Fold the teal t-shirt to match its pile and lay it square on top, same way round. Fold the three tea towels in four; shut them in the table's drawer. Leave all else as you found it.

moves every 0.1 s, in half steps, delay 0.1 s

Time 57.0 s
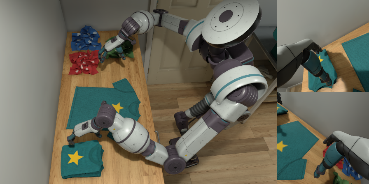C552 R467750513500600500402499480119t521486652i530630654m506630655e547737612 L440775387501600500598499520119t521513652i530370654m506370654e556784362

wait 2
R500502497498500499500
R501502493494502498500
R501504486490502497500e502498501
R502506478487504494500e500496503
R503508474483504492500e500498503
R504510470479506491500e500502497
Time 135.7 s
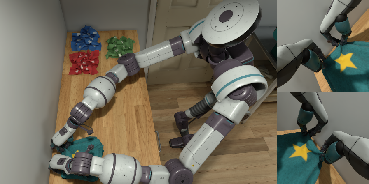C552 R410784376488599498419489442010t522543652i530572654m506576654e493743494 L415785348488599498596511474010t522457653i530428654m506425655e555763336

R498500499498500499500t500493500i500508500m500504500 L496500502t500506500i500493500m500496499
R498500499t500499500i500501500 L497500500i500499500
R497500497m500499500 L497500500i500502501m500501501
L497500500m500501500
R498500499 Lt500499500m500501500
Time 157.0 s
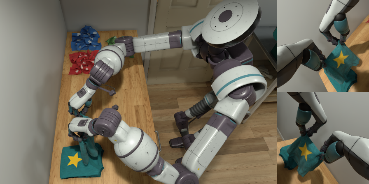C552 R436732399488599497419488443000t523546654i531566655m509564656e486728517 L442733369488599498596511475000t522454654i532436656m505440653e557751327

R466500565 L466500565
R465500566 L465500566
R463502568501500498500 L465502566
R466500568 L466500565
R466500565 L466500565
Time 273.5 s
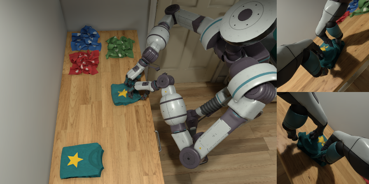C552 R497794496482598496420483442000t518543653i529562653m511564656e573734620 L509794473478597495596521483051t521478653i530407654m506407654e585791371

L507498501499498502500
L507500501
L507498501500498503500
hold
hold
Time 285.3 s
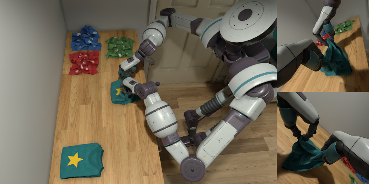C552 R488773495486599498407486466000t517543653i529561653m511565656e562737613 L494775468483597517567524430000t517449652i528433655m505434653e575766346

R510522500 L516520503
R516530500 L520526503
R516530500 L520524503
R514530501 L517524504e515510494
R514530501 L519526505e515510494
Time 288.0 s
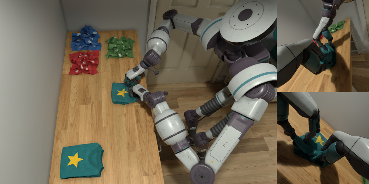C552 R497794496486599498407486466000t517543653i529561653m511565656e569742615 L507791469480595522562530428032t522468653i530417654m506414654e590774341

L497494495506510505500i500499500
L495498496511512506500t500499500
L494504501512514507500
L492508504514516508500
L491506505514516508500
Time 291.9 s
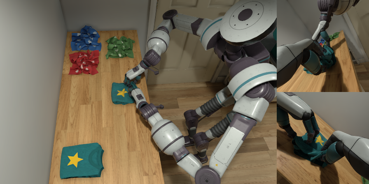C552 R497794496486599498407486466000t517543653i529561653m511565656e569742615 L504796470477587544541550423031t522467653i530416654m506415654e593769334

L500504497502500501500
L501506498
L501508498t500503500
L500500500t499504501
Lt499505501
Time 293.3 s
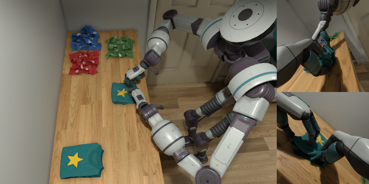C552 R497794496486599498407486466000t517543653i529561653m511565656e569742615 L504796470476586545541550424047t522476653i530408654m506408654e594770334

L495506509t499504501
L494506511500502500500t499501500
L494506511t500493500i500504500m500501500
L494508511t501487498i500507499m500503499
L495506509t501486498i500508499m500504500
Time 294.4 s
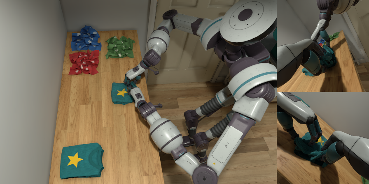C552 R497794496486599498407486466000t517543653i529561653m511565656e569742615 L502797473477587544540550423032t522467652i530416654m506413654e591771337

R500500500 Lt500497500i500502500m500502500
L499502502t501486497i500510498m500506499
Lt502474492i500518495m500510497
L499504504t503470490i500520494m500512497
L499504504t502478492i500515495m500510498
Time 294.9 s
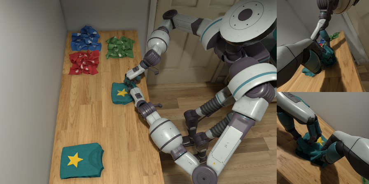C552 R497794496486599498407486466000t517543653i529561653m511565656e569742615 L502797473477587544540550423007t523451649i530427652m506421652e591771337

L499504504i500513496m500508499
L497504503t502482493i499515495m500507499
L497504503t502481492i499517494m501507498
L497504503t502479492i499518494m501508498
L499504504t502479491i500519493m501508497
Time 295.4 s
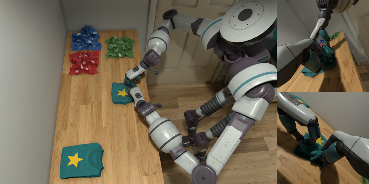C552 R497794496486599498407486466000t517543653i529561653m511565656e569742615 L502798474477586545540550423002t523449649i529427653m506427652e590771338

L499504504t502478491i500520493m500508497
L497506503t502477490m500509497
Li499520492
L497506503t502476490i499521492
Lt502475489m500509496
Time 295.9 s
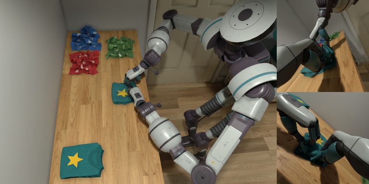C552 R497794496486599498407486466000t517543653i529561653m511565656e569742615 L501798475477586545540550423001t523450650i529427654m506429653e590772339

L499506504
L497506503t502474489i500522491
L497508503
L497508503m501509497
Li499523490
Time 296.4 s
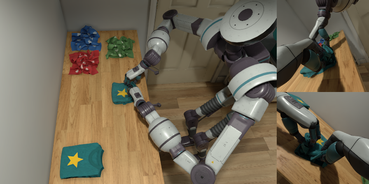C552 R497794496486599498407486466000t517543653i529561653m511565656e569742615 L501799476477586545540550423000t523449651i530427654m505430653e590772339

L499508502500500497500t502474488m501510496
L499508502
hold
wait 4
R497498500 L500500500
R497494500 L500492497
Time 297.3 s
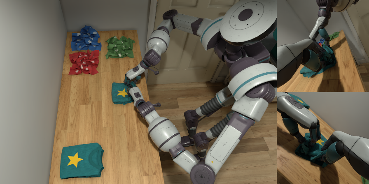C552 R497794496486599498407486466000t517543653i529561653m511565656e569742615 L501799476477587545540550423000t523449651i530427654m506430654e589772340

R497492500 L498486496
R498492499 L498482496t502473488
R498492499 L499480494
R498490499 L499478494i499524491
R494484501 L493474492497498500500
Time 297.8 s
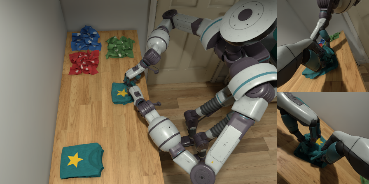C552 R496792496486599498407486466000t517543653i529561653m511565656e569742615 L501795475478587544540550423000t523449651i530427654m506431653e589771339

R488476498 L489470494496496499500
R487470497 L487470494494496498500t503472488i500524490m501510496
R487470497 L487470494494496495500t503471487
R487470497 L486470492494496495500i500524490
R487470497 L486468492494496498500i500525490m500510495
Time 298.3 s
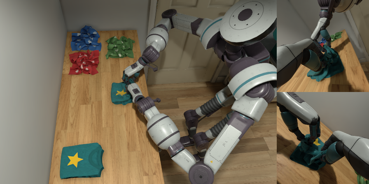C552 R494785495486599498407486466000t517543653i529561653m511565656e567740615 L498787473478589540544546423000t523450652i528428655m506432654e586768338

R487470497 L486470492494498498500
R487470497 L488470493494498498500
R487472497 L485470493494496498500t505470486m501510495
R486470499 L485468493494496498500
R487470497 L488470493494496495500
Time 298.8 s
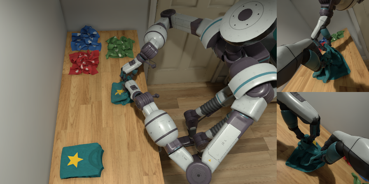C552 R490778494486599498407486466000t517543653i529561653m511565656e564739613 L494780471479591535547541422000t521450652i524429655m506432654e581764339

R487472497 L488470493495496496500
R491482498 L492482494
L495492496497498500500
hold
hold
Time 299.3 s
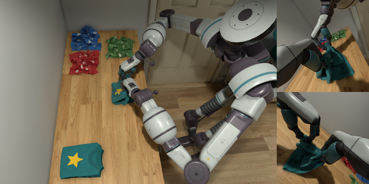C552 R488773494486599498407486466000t517543653i529561653m511565656e561739612 L492775470480593532549538421000t521451652i524429655m506432654e577761339

hold
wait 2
R506514505491498498500e519486518 L507512501497496497500
R512528507484496497500e538480533 L512524502494490495500
R517536511480496497500 L517530504492488494500
R517536511477496497500 L515526504492488494500
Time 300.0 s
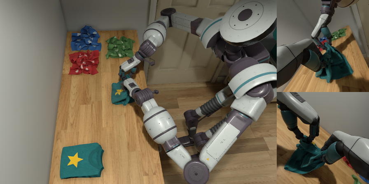C552 R489776494487599493407485466000t517543653i529561653m511565656e565737615 L494777470481594529552535422000t521451652i525429655m506432654e577762340

R515538510475494496500 L514530501492488494500
R515538510478494495500 L513530503492488494500
R515538510478494495500 L515528504491488495500
R514536508480496497500 L515526504489488494500e497510510
R512532507484498497500 L513524503491486492500
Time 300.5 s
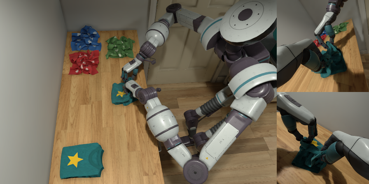C552 R493785495491596474408482465000t517543653i529562653m511565656e575732622 L497785471483596521562527426000t521451652i525429655m506432654e579766343

R512524504 L512518502492484494500
R510522503 L512514502492484494500
R509520502 L510510503492482494500
R507522503 L510510503493482492500
R507520503 L510512503493484492500
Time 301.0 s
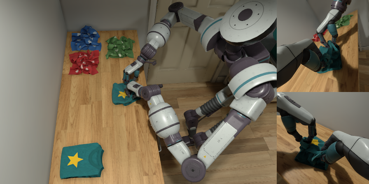C552 R496791496493594467408481465000t517543653i529562653m511565656e579732624 L501789471487598513572519434000t520451652i525429655m506432654e578770347

R506514502 L507508501494490495500t505469486
L503502500
hold
hold
L501500498498496499500i504524490
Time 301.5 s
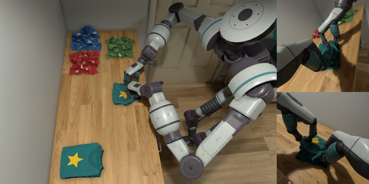C552 R497794496493594467408481465000t517543653i529562653m511565656e580733624 L502791472489599509578514439000t520451652i525429655m506432654e577771350

L501498498498490499500t504476490i504519492m500506497
L502498501497488497500t502498498i503501498m500492500
L502496501498488496500t500519501i502484500m500485500
L502496501497488497500t500525502i501480500m500479501
L502496501497488497500t500526501i501480500m500483500
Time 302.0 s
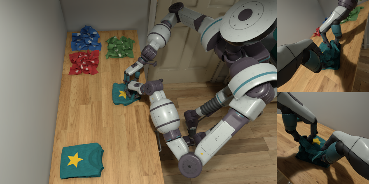C552 R497794496493594467408481465000t517543653i529561653m511565656e580732624 L502790471491599507583511446017t522459652i529421654m506421654e576772352

L503498503497488497500t500512500i500491500m500491500
L502498501497488497500t500503500i500498500
L503496503497486497500
L503494505500482497500i500501500
L503494505501482498500t500499500e491506518
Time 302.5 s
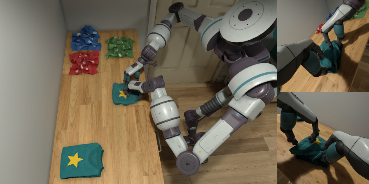C552 R497794496493594467408481465000t517543653i529561653m511565656e580732624 L503790472492600504588509454048t522476653i530408655m506409654e574774356

L503494505500482500500
L503492505497484500500
L505494507498482499500
L503496505498482499500
L503496505498482499500
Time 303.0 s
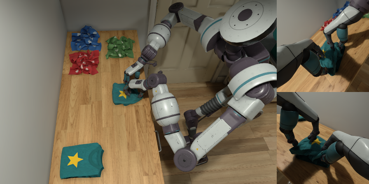C552 R497794496493594467408481465000t517543653i529561653m511565656e580733624 L504788473493600503595507471047t522476653i530408655m506409654e572776361

L503494505500484500500
L503494505500484500500
hold
L500498503498496499500
hold
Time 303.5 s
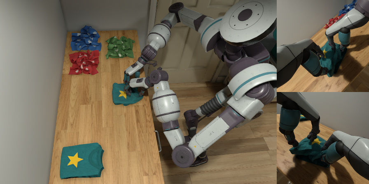C552 R497794496493594467408481465000t517543653i529561653m511565656e580733624 L505787474493600502598507482047t522476653i530408655m506409654e571778367

hold
L509504505500500503500t500498500i500502500m500501500
L520506511t500497500m500501500
L529508515500500503500t501486498i500508499m500504500
L527506517499500504500t500498500i500502500m500502500e505506507
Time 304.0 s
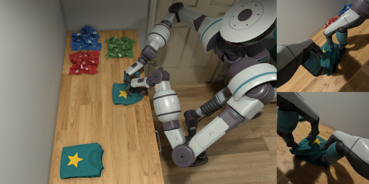C552 R497794496493594467408481465000t517543653i529561653m511565656e580733624 L507787475492600502598508483043t522473653i530410654m506410654e571779367

L527506517t500492499i500506499m500503500
L524506514500500503500t499505501i500498501m500500501
L517514511
L506518505m500499500
L502522501
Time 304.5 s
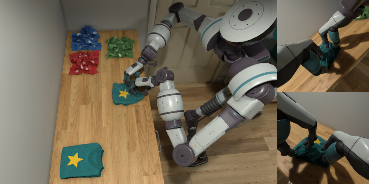C552 R497794496493594467408481465000t517543653i529561653m511565656e580732624 L513789479490599502598511483037t522470653i530413655m506412655e573781369

L502524501
L503524503
L500522503
L493514499
L484506497e497494495
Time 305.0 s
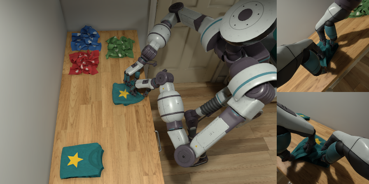C552 R497794496493594467408481465000t517543653i529561653m511565656e580732624 L513795479490599501598510482039t521472653i530412655m506411654e576784369

L480502497e492490494
L478502495
L478504495
L478502495
L478502498
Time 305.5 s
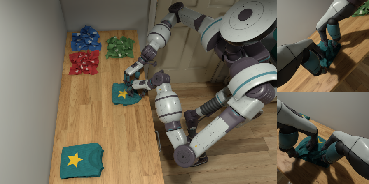C552 R497794496493594467408481465000t517543653i529562653m511565656e580732624 L508796478490599501598510483039t521472653i530412655m506412654e575782368

L478502498
L480504497
L481504495
L487506497i500499499
L494510501
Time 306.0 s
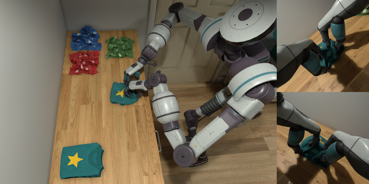C552 R497794496493594467408481465000t517543653i529562653m511565656e580732624 L503797478490599501598510482039t521472653i530412655m506412654e574781368

L500512500
L500512500m500500501
hold
Li500499501
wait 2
Lt500501500
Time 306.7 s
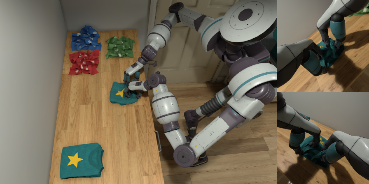C552 R497794496493594467408481465000t517543653i529562653m511565656e580732624 L503798478489599502598511482040t521473653i530412655m506412655e574782368

hold
Li501498500
L498506499
Lt501500500m499499500
hold
L500506500
L500508500i499499501
hold
hold
Li500498500
hold
Lm501500500
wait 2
R500500503 L503498497
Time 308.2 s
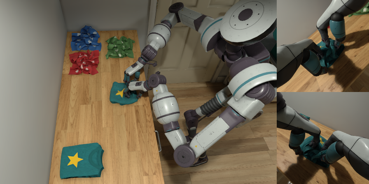C552 R497794496493594467408481465000t517543653i529562653m511565656e580732624 L503799478489599502598511482040t522472653i530412655m506412654e574782368

R503500505 L505492497
R506500505 L507486495i500499500
R507500503 L508484496t499500500
R506500505 L508482496m499500500
R506500505503498500500 L508480496i500501500
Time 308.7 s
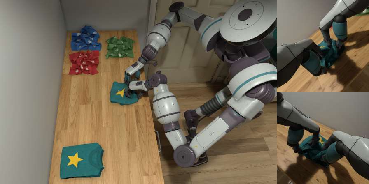C552 R498794497493594467408481465000t517543653i529562653m511565656e581731625 L504796477490599502598510482041t522472653i530411655m506412654e574782368

R505500504510496500500 L506476489500500497500
R503500500517494501500 L505472484499502494500
R504500498523492500500 L505468481498502493500
R504502498523490500500 L505466481498502493500e484478487
R504502498523490500500 L507466482499502492500
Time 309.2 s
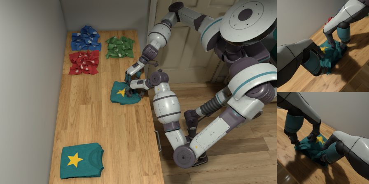C552 R499794498493597477410484460000t517543653i529561653m511565656e579732624 L506790474492600501598508482041t521473653i530412655m505412654e573780366

R503500500523492500500 L508468481499502492500
R506500499524492499500 L508468481499502492500
R506500499523492500500 L507468482498502493500
R503502500516494500500 L503480490499502494500
hold
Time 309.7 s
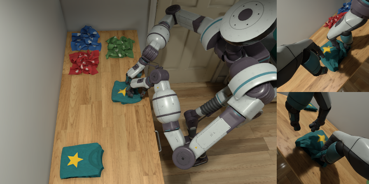C552 R500794499493600496413492451000t517543653i529561653m511564656e573735620 L508781469499600500598501480040t521473653i530412655m505412654e570775364

R500500500
hold
hold
R502500501t508536485i500484492m496485492
R504502501t506521492i501497497m495498497
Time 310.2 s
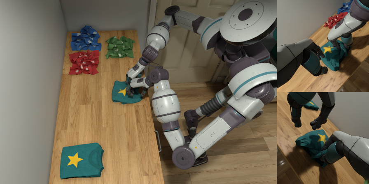C552 R500794499494600499414494450000t517543653i529561653m511564656e572736619 L508781469500600500598500479040t521473653i530412655m505412654e569775364

R506502502t504496499i500517501m498516499
R506500502t504481501i499525502m500520499
R505500504t504478501i499525502m500517499
R503500503t501484501i500517501m499514500
R504500501t500495500i500506500
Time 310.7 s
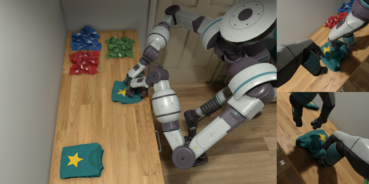C552 R501794499494600499414494450025t521535653i530581654m506580655e573735620 L508781469500600500598500479040t521473653i530412655m505412654e569775364

R504500501m500504500
R506500502
R505500504t500501500
R506500502
R506500502
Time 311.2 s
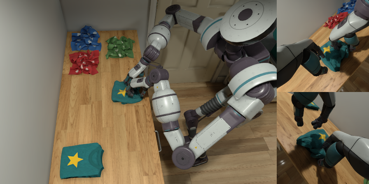C552 R503794500494600499414494450045t522525654i530591655m506590655e574735621 L508781469500600500598500479040t521473653i530412655m505412654e569775364

R506500502
R503500503
R503500503
R504500501
R504500501
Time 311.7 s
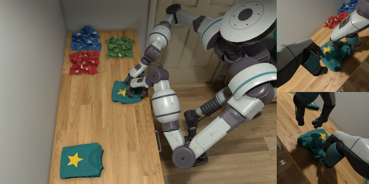C552 R504794500494600499414494450044t522526653i530591655m506590655e575734621 L508781469500600500598500479040t521473653i530412655m505412654e569775364

hold
hold
hold
R500498500
R502490501
R502480501e497480507
